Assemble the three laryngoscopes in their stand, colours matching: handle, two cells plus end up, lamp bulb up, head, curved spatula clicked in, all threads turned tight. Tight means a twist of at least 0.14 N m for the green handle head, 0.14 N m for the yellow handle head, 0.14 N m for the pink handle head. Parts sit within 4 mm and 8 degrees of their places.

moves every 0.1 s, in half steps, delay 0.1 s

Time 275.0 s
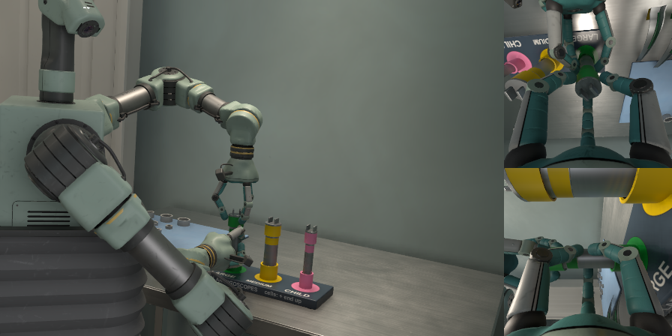C509 R503609609547500588456586524025t500484643i513501641m472517647e496608490 L501593613499600499400500504042t500530646i525485646m476485647e446516654

Rt498505498 Li502499500m497498500
Rt498505498 Lm498499500
Rt498505498i484511494 L498498498500492500500t500501500
Rt498505498 L498498498500456500500
Rt498505498 L498498496500414500500i501500500
Rt498505498 L498496498500382500500
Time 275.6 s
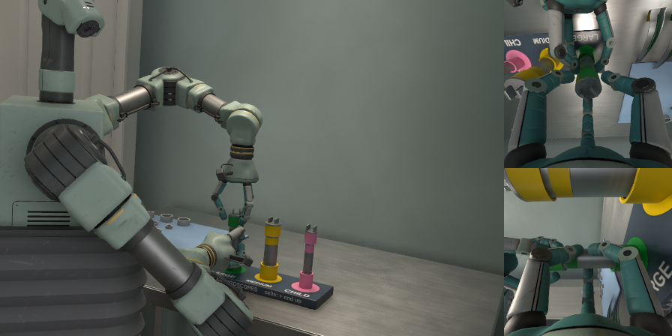C509 R503609609547500588456586524025t500484643i513501641m472517647e496608490 L501593613499600499400499499047t500531646i527484646m473484647e446516654

Rt498505498 L498496498502366502500
Rt498505498 L498496498502360502500
Rt498505498 L498498496502358502500
Rt498505498 L498498496502356500500e506512500
Rt498505498 L498498498502356500500
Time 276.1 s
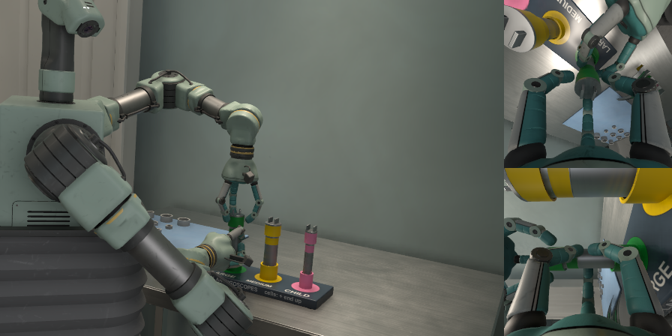C509 R503609609547500588456586524025t500484643i513501641m472517647e496608490 L501593613499600499443499418047t500532646i528484646m473484647e446519655

Rt498505498 L498496498502356500500
Rt498505498 L498496498500356500500
Rt498505498 L498498498500356502500
Rt498505498 L498498498500356502500
Rt498505498 L498496498502356502500
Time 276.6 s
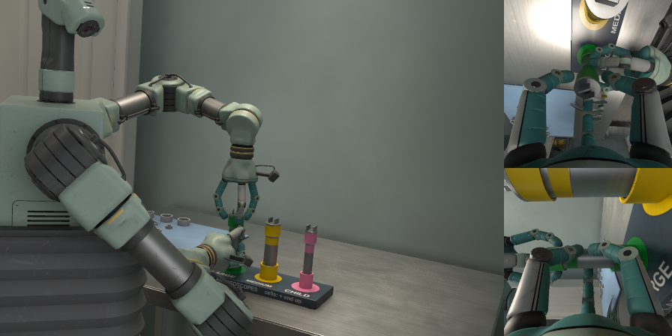C509 R503609609547500588456586524025t500484643i513501641m472517647e496608490 L501593613499600499526499403047t500532646i528484646m473484647e446522656

Rt498505498 L498496496502356502500e506514500
Rt498505498m537479476 L498496498502356502500
Rt498505498 L500496498502356500500
Rt498505498 L498498498502356500500
Rt498505498 L498498498502356500500
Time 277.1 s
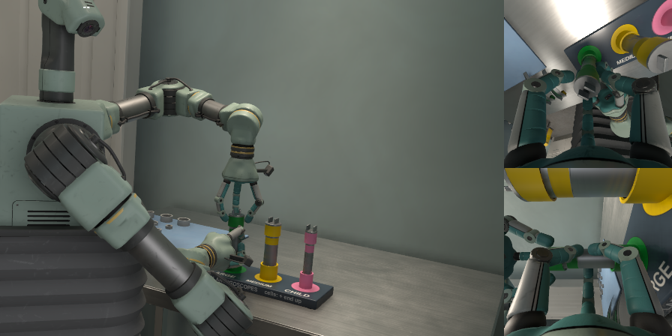C509 R503609609547500588456586524025t500484643i513501641m473517647e496608490 L501593613499600499597501476047t500532646i528484646m473484647e446525656

Rt498505498 L498498496502356502500
Rt498505498 L498498496500356502500
Rt498505498 L498498496500356502500e504514500
Rt498505498 L498496498502356502500
Rt498505498 L498496498502356502500
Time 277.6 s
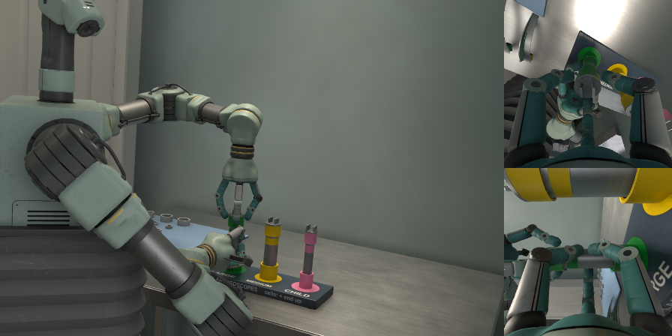C509 R503609609547500588455586524025t500484643i513501641m473517647e496608490 L501593613499600499581502559047t500532646i528484646m473484647e446529657

Rt498505498 L498496498502364502500t500497501i497502500m503502500
Rt498505498 L500500498502400500500i496502500m504503500
Rt498505498 L498500498500442500500t500496500i496502500
Rt498505498 Lt500495500i496502500m504503500
Rt498505498 L498498496500492500500t500494500i496503500m504502500
